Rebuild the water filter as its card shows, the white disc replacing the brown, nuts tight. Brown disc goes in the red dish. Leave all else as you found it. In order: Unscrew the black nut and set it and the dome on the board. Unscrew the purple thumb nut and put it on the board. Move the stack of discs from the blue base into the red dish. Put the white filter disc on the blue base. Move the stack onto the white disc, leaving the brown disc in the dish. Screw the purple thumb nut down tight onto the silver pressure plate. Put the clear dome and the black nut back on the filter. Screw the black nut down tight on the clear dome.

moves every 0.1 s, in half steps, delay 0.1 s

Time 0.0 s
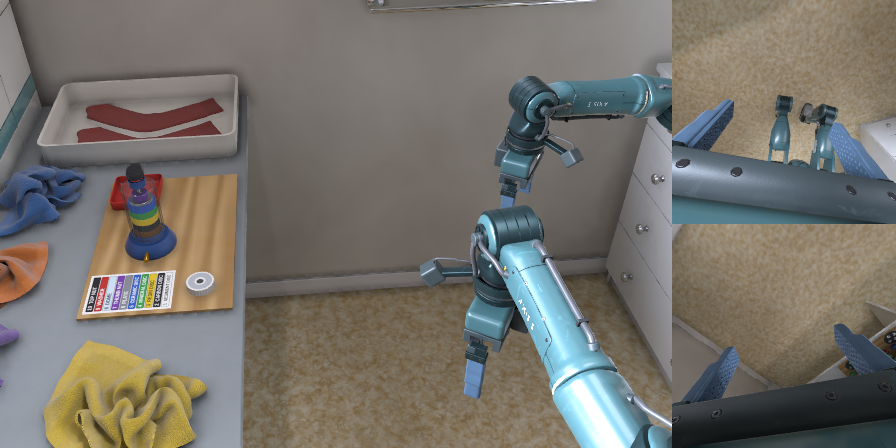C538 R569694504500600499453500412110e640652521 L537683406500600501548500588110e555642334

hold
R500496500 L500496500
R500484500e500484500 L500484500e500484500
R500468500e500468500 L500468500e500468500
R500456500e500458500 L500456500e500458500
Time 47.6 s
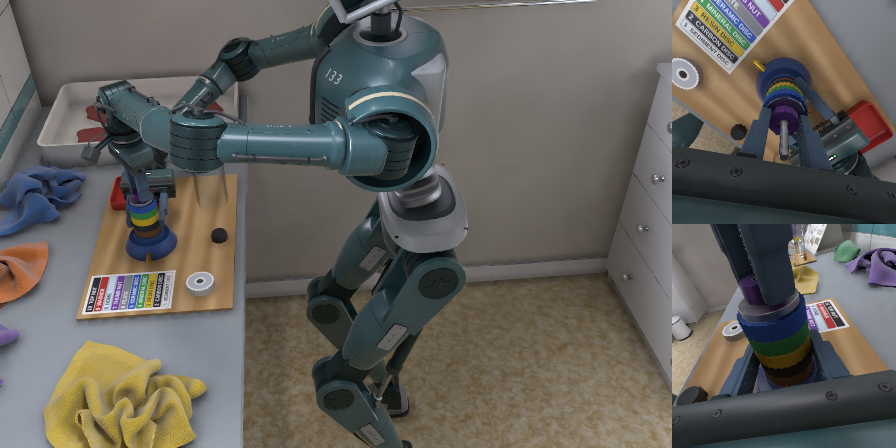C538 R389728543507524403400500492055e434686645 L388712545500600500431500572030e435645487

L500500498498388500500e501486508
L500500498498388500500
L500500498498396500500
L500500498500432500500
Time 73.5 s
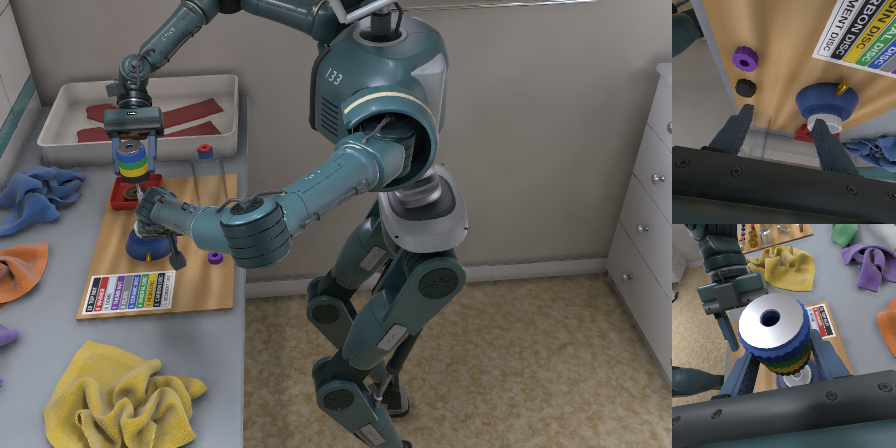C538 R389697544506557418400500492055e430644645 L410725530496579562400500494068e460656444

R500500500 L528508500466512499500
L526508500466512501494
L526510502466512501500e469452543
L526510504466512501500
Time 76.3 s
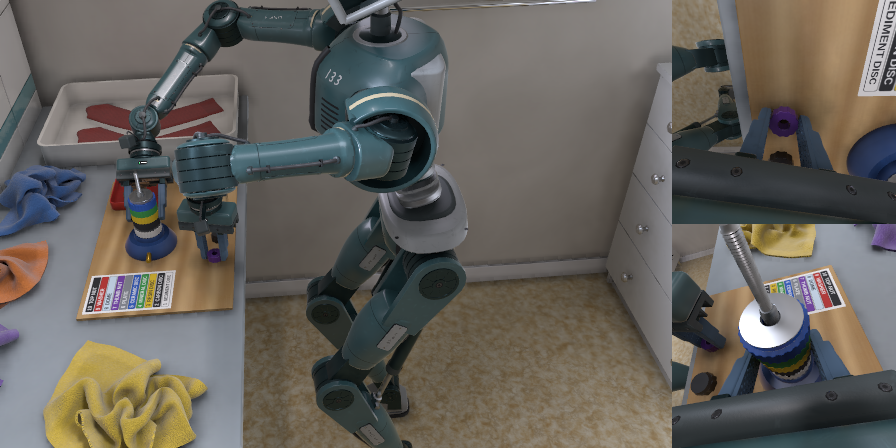C538 R389727544506557418400500492055e427662642 L424741531500600500401500517031e440647471

R500502500500500500515 L500420500500496500500
L500404500500496500500e525444482
L500396500500496500500e527442486
L498392500500494500500e529446486
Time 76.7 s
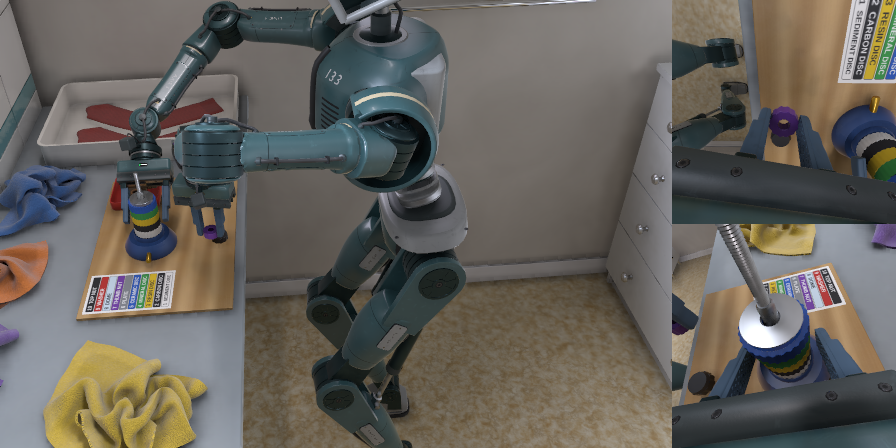C538 R389728544506557418400500493070e427663641 L424724531500600500401500515030e444638467

R502502500498500500500 L496394502e527452490
R500502498488500499500 L486396505500496500500e522456500
R500502496476500498500 L469406513500494500500
R498502496468500497500 L446428523500494500500
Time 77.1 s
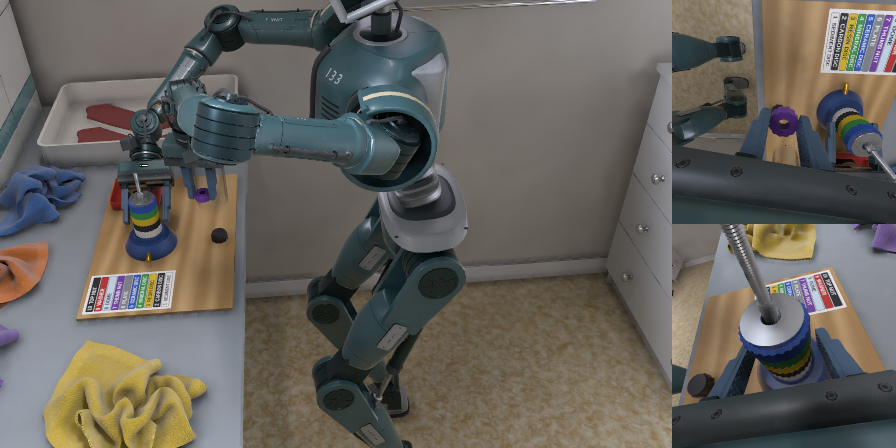C538 R389728543507552415400500492070e428666642 L422701532499600500401499511030e450627465

R498500496464500497500 L424450530498494500500
R498500500464500497500 L409474536500494500500
R498500502470500499492 L403492538500494500500
R498500500482500500500 L407504536e464520571
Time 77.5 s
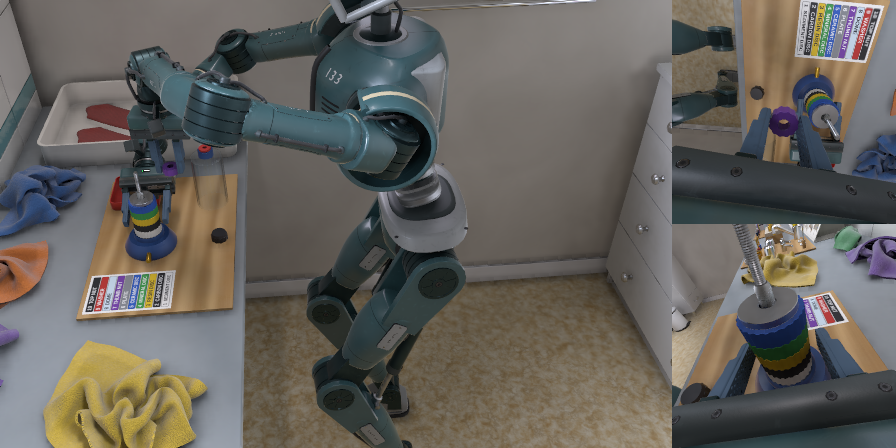C538 R389728543507529405400500492070e432681645 L406692539501600500400501507030e446625474

R500500496492500499492 L414506531500496502500e470518569
R502500496498500500492 L434504524
R500500498500500500492 L455504516500498502500
R500500500502500500492 L477502508
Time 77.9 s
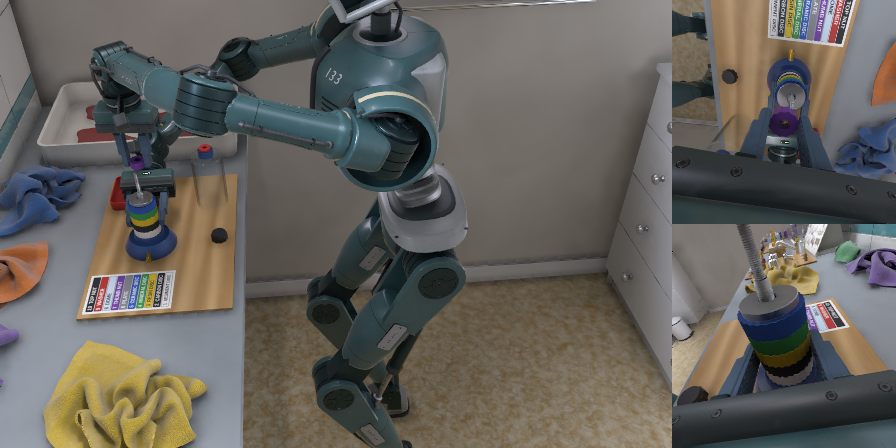C538 R389728543508524403400500492056e433686645 L390692545501600500400501504030e439630488

L492502503
R500500500500500500492
hold
L500502498500498500490
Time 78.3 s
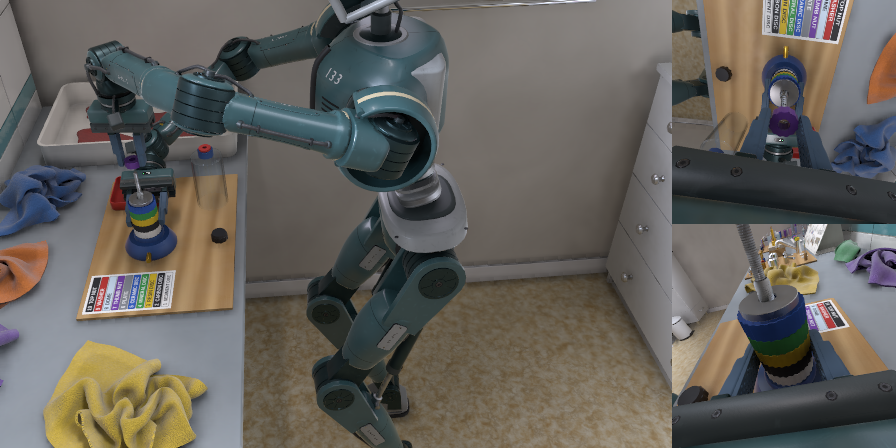C538 R389728543508524403400500492055e433686645 L388693545500600500400500504030e438631490

L500508496
L501518494500500500500
L502526496
L500530498
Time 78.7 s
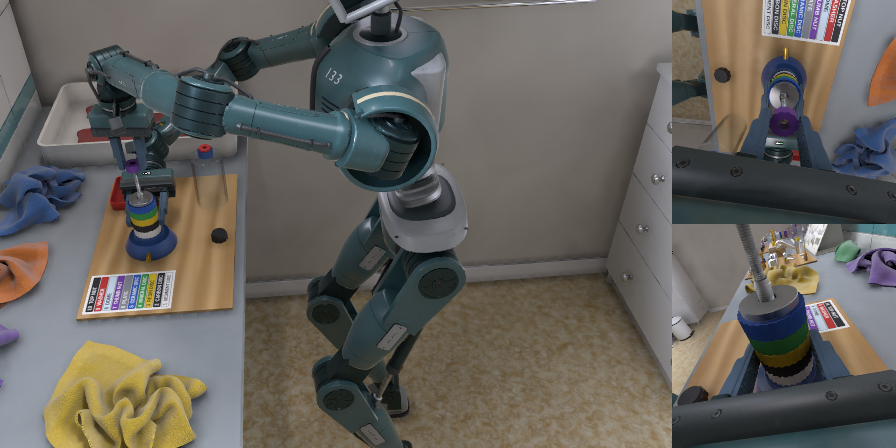C538 R389728543508524403400500492055e433686645 L388695545500600500400500504030e438632489

L500538498
L500544498
L500544500
L500540502
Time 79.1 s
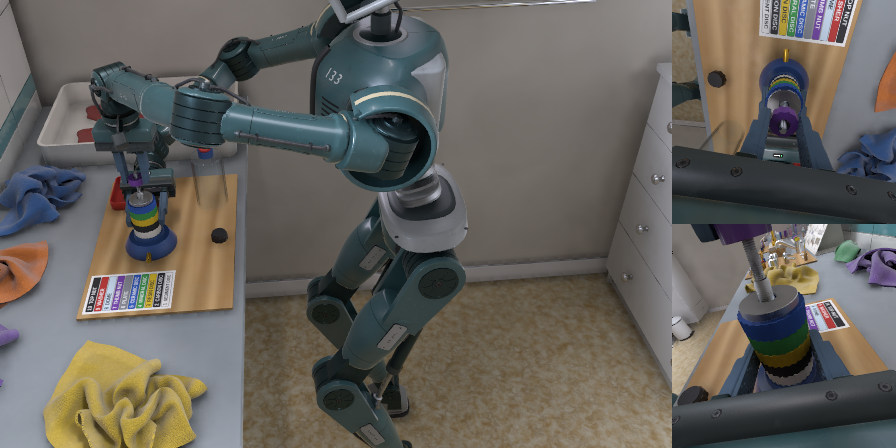C538 R389728543508524403400500492055e433686645 L388704544500600500400500504030e437635489

L500532500
L500524500
L500518500e498502504
L500518498500508500500
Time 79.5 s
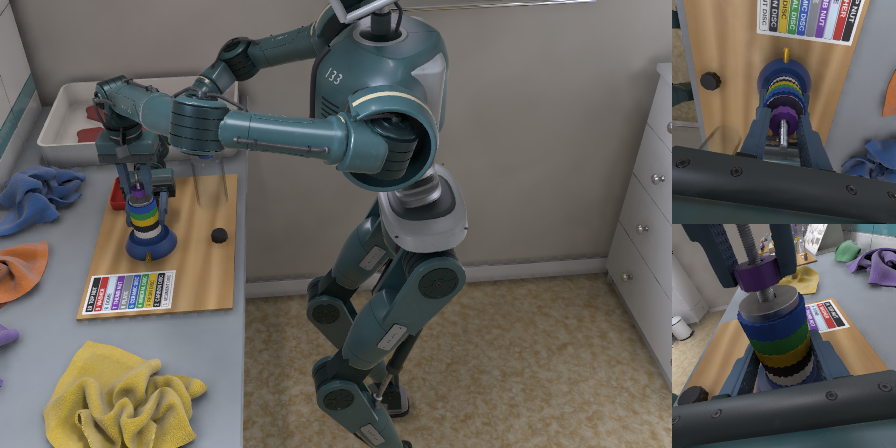C538 R389728543508524403400500492055e433686645 L388710545500600500400500504030e436639489

L500512498500544500500
L500506498500582500500
L500506498500604500500e498514494
L500506498500610500500
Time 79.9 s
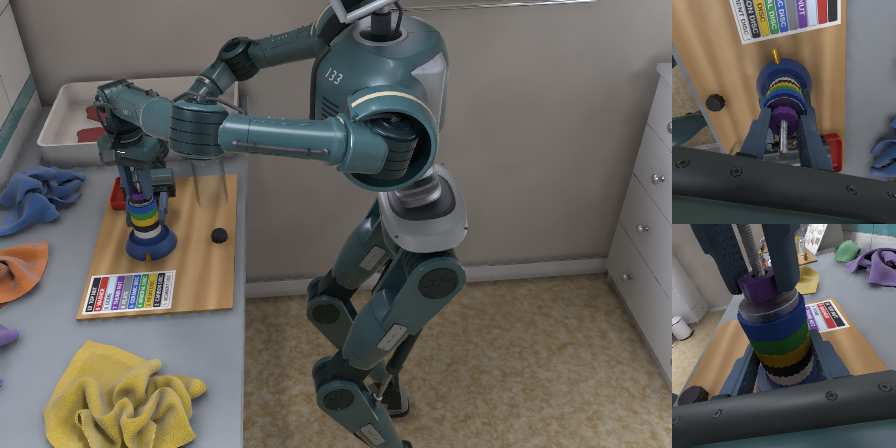C538 R389728543508524403400500492055e433686645 L388711545500600500409500542030e436641489

L502506498500610500500
L502506498500610500500e498516494
L502506498500610500500
L502506498500610500500e499510494
